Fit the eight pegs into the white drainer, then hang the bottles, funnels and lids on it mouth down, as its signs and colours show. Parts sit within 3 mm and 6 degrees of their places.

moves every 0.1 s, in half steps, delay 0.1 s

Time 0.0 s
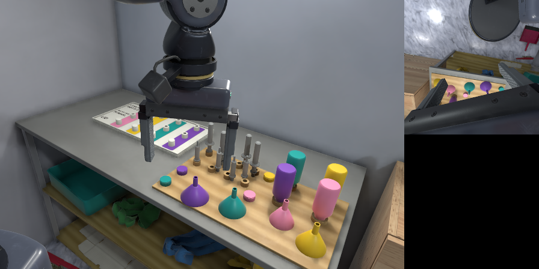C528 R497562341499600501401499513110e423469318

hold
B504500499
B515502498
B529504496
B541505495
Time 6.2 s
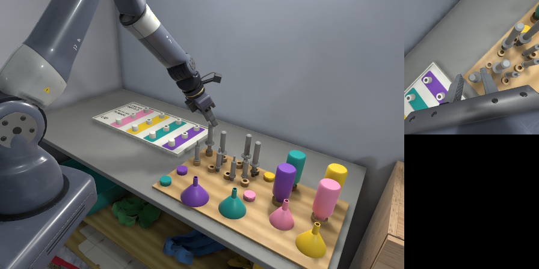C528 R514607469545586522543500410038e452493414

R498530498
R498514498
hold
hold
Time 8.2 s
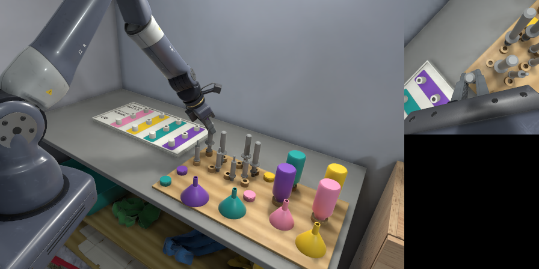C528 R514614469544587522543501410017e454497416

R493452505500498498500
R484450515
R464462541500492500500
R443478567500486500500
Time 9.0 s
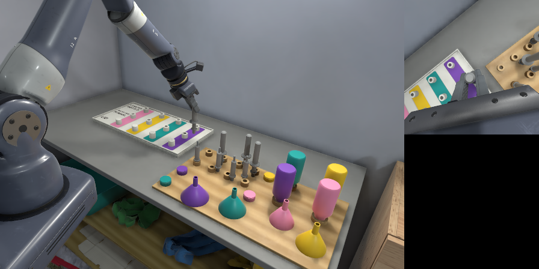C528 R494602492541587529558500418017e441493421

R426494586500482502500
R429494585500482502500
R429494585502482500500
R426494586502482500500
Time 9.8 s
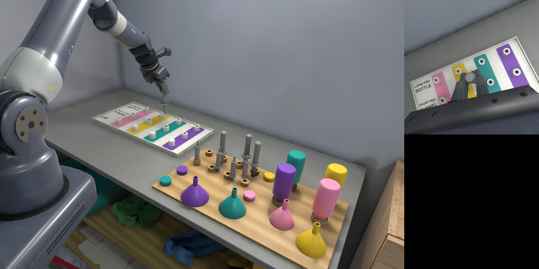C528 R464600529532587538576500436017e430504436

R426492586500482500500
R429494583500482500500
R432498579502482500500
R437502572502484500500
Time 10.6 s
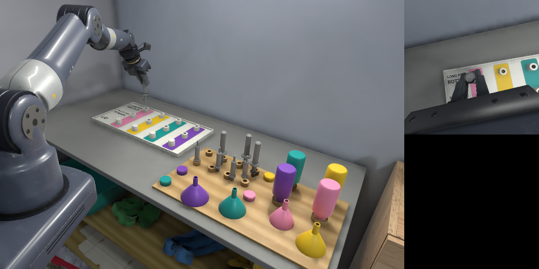C528 R439603557523587543588500453017e419528451

hold
hold
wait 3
R503498497
hold
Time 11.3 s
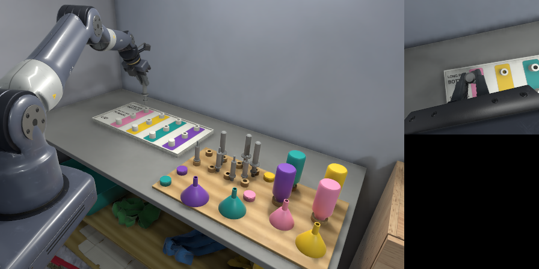C528 R439603558523587544588500453017e419528451

hold
hold
R500506502
R499514504
R500520502
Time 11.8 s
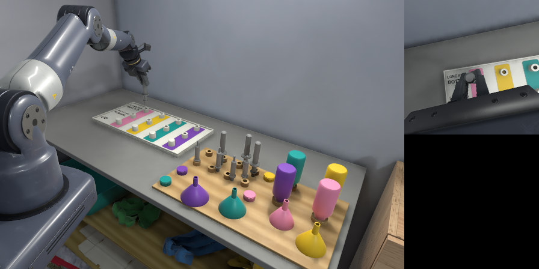C528 R439604558523587544588500453017e419529451

R500518500
R500520498
R500520498
R500522498
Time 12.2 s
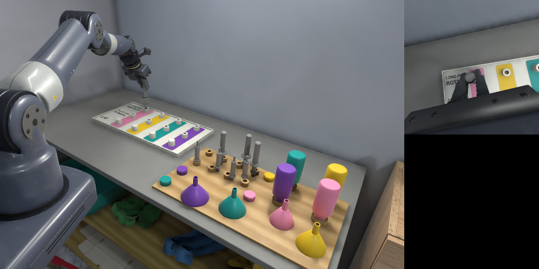C528 R439609558523587544588500453017e419532452

R501524496
R501528496
R500530498
R498522498
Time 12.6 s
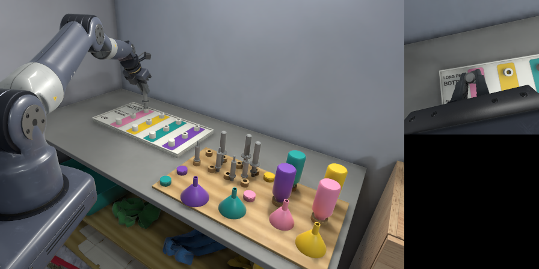C528 R439613558523587544588501453017e419534453

hold
hold
R500508498
R500498498
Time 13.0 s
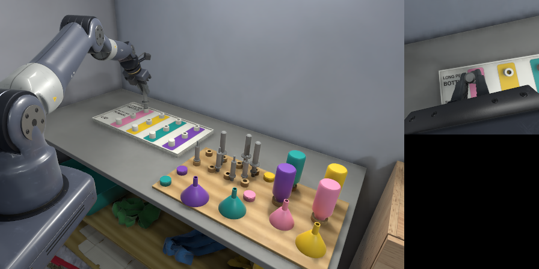C528 R439613558523587544588500453017e419535453

R501496496
R501494496
hold
hold
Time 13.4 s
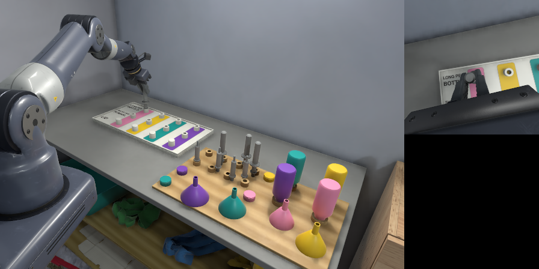C528 R439613558523587544588500453017e419534453

R500496498500500500520
hold
hold
hold
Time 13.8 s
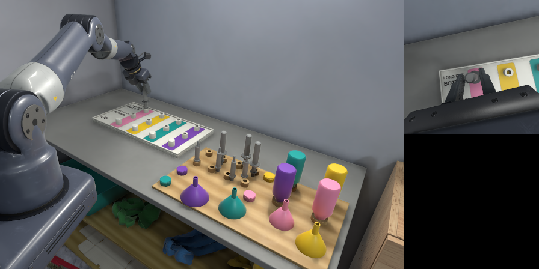C528 R439613558523587544588500453037e419534453

hold
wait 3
R500468498
R501440496
R501424494
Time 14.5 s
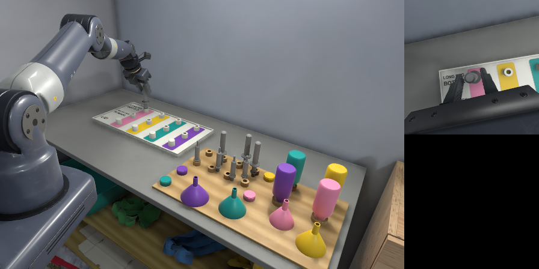C528 R439608558523587544588500453037e419530452

R506430489500502500500
R525452471500506500500
R542480448500512500500
R559492427500516500500
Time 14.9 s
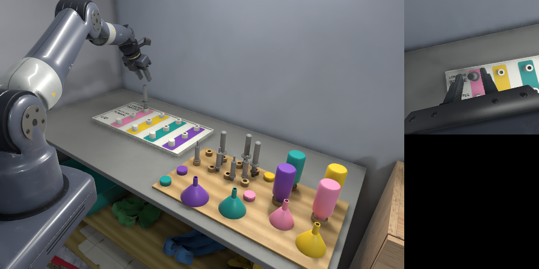C528 R441597555524587543588500452037e420523449

R569498417500516500500
R575500410500518500500
R575500408500520500500
R573500409500520500500
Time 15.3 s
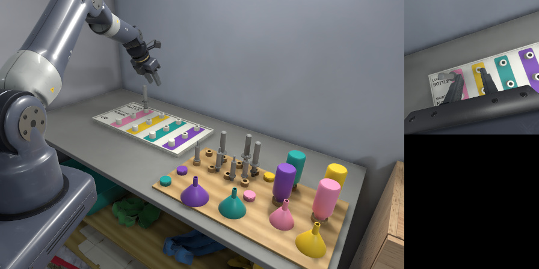C528 R456597538529587541581501441037e425508440

R573500407500518500500
R573500407498518500500
R573500407498520500500
R573500409500520500500
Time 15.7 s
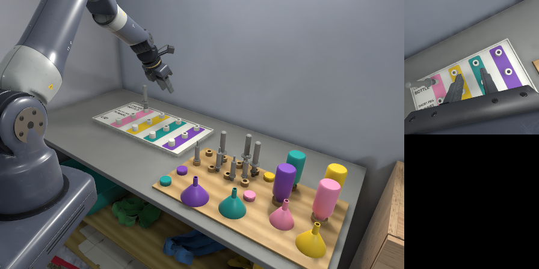C528 R471597519534587536572501430037e431498431

R573500409500518500500
R571500409500518500500
R571500409498518500500
R571498409498520500500
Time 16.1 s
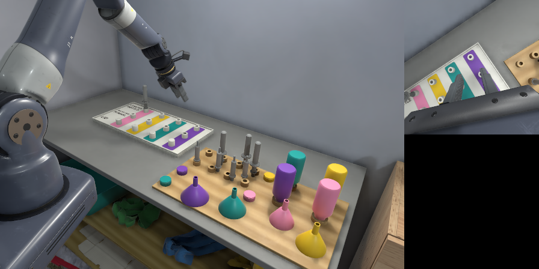C528 R487597499539587531561501421037e438492422

R571500409500520500500
R571500409500518498500
R573500407500520500500
R570500411500520500500
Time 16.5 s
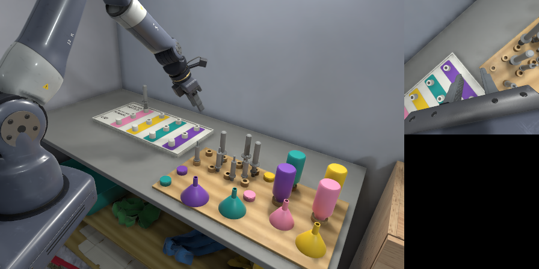C528 R503597479543587525549501413037e444489414

R570502411498518500500
R565500418498516498500
R556502428500516498500
R535514452500510500500
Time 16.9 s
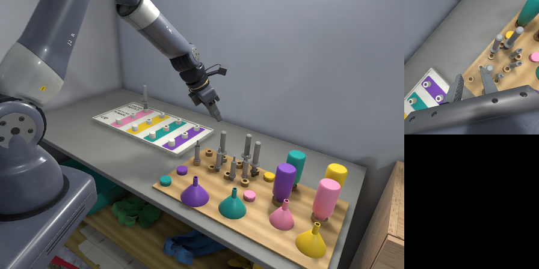C528 R518598461546587518536500407037e450487406

R518526475
R506520491500502500500
hold
hold
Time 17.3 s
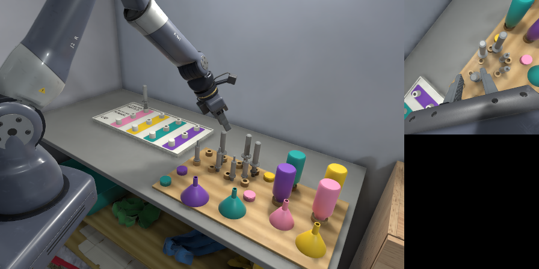C528 R524602454547587516532501405037e454489405

hold
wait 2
R498498502
hold
hold
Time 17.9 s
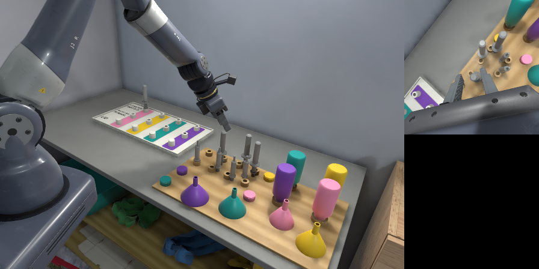C528 R523602454547587516532500405037e454489405

hold
R500518498
R500538498498500500500
R500548498
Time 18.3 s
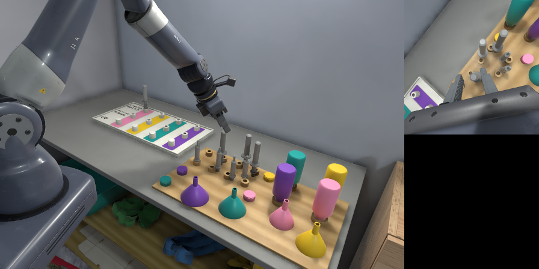C528 R524605454547587516532500405037e455490406

R498544500
R498536498
R498526500
R498514498
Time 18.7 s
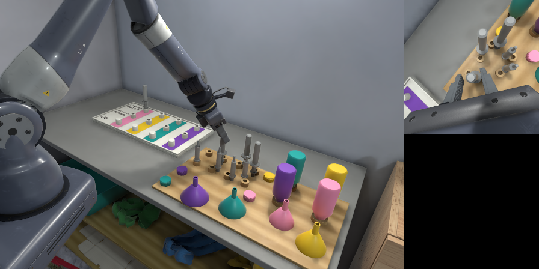C528 R524614454547587515532499405037e459495410

hold
hold
R500498500500500500463
hold
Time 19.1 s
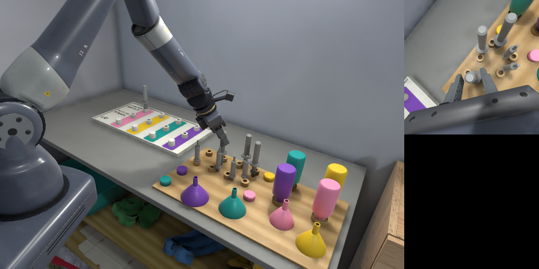C528 R524615454547587515532499405031e460496411

hold
hold
hold
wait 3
R498482498
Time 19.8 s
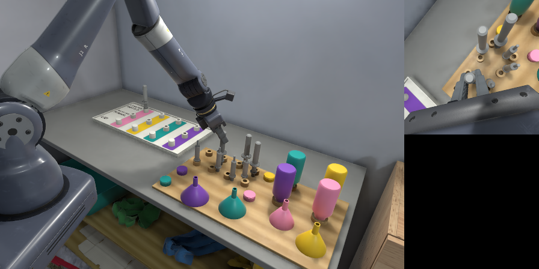C528 R524615454547587515532499405017e460496411

R498466502
R489462514500498500500
R477468532500494500500
R461474557500488500500
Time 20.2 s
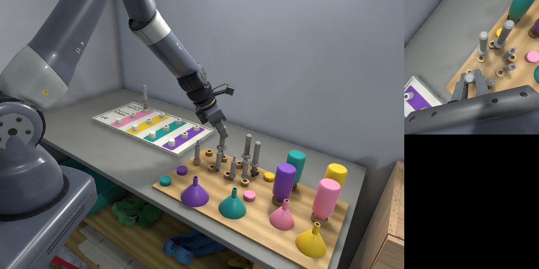C528 R523610455547587515532499405017e457493409

R447484575500484500500
R439490585502482500500
R436494587502482500500
R436494589502482500500
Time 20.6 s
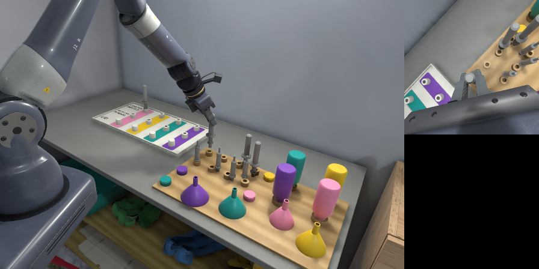C528 R512606470545587521542500409017e450492414

R436494589500482500500
R439492585500482500500
R438492587502482500500
R438494587502482500500
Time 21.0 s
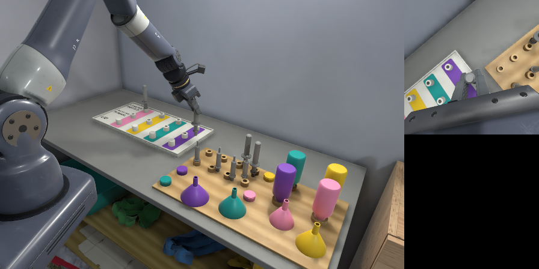C528 R498604490542587527554500416017e444495422

R436494587500482500500
R436494587500482500500
R438492587502482500500
R439492585502482500500
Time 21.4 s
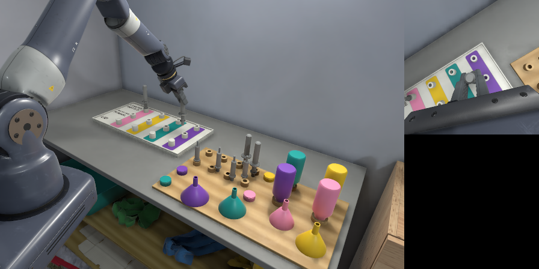C528 R485603509538587532565500424017e438500429

R436492587500480500500
R437492585500482500500
R439494583502482500500
R444496578502484500500
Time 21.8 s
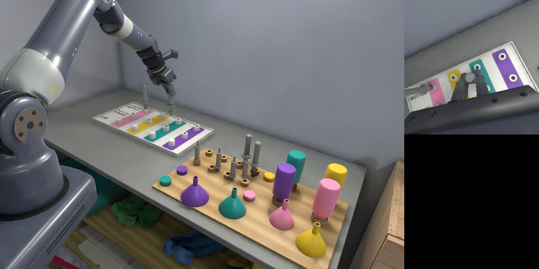C528 R471602528533587537575500433017e432507437

R450502569502486500500
R465514548502490500500
R480522524500494500500
R494514509
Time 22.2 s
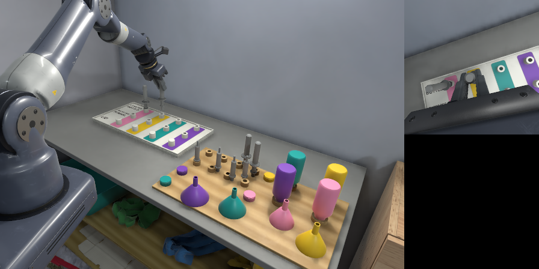C528 R460603543529587541581500442017e428516444

hold
hold
R501498496
R501500496
R501508496502500502500
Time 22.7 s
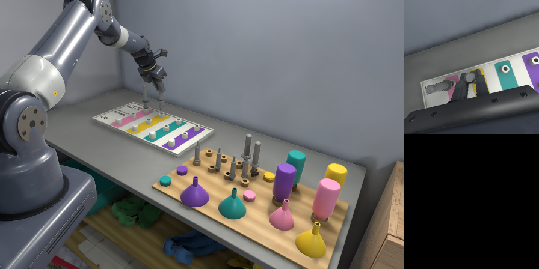C528 R459606545528587541582500442017e428519446

R503516497
R503518497
R500518498
R500522498
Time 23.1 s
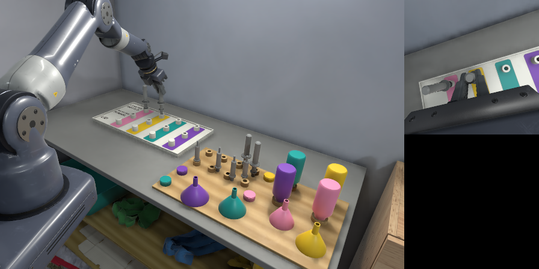C528 R460609544528587541582501442017e428520446

R498526498
R498528498
R498528498
R498520498
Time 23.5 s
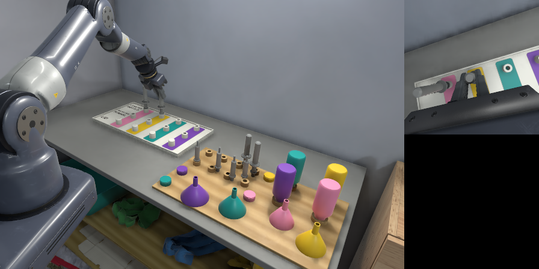C528 R460613544528587541582501442017e428522447

hold
hold
R498510498
R498500498
R498496498
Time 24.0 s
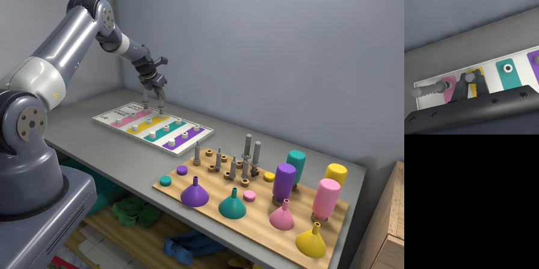C528 R460613544528586541582501442017e428522447

hold
hold
R498496498500498502520
hold
hold
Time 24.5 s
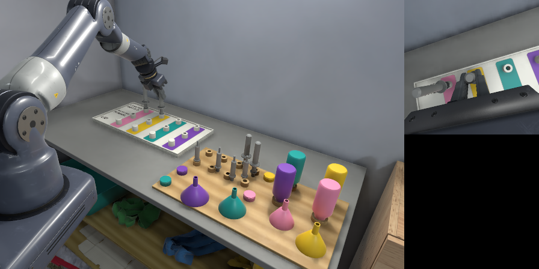C528 R460613544528587541582501443022e428522447

hold
hold
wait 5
R501498496
hold
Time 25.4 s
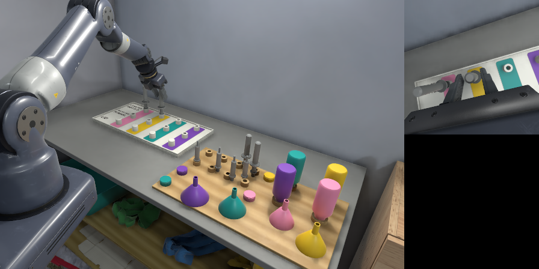C528 R460613544527587541582501443037e429522447

hold
hold
R500472498
R500444498
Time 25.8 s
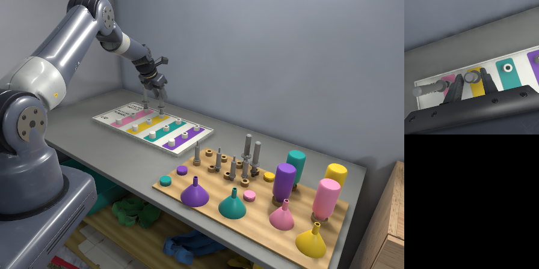C528 R460613544527587541582501443037e429522447

R503428497
R506432493500502500500
R519450478500508500500
R538476457500512500500
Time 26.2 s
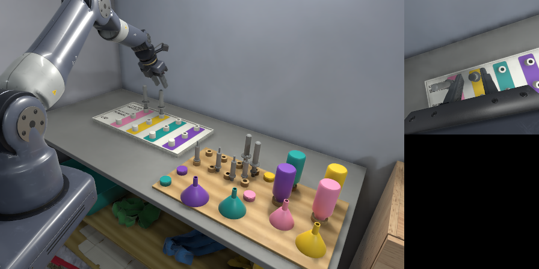C528 R462598542528587541581501441037e429513442

R557492436500516500500
R568496423500522500500
R573500418500522500500
R575500416500522500500
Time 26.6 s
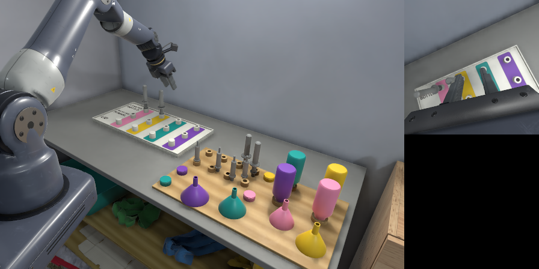C528 R473597529533587537573501431037e432507437

R573500418500524500500
R573500416500524498500
R573500416498524498500
R573500416498524500500
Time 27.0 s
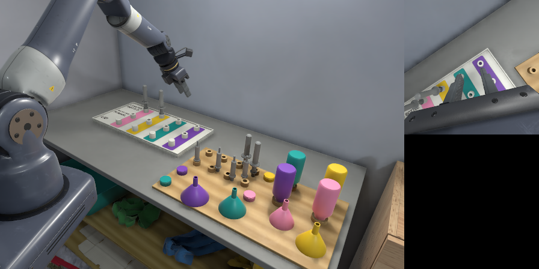C528 R490597511540587531560501420037e438500430

R573498418500522500500
R573500416500522500500
R573500416498524500500
R571500417498524500500
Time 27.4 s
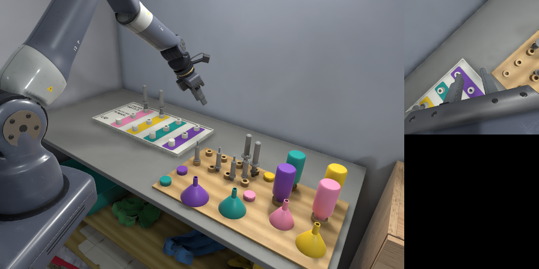C528 R506597493544587523545501411037e445496422

R573498416500522500500
R571498415500522500500
R573500416500524498500
R571500415498524498500
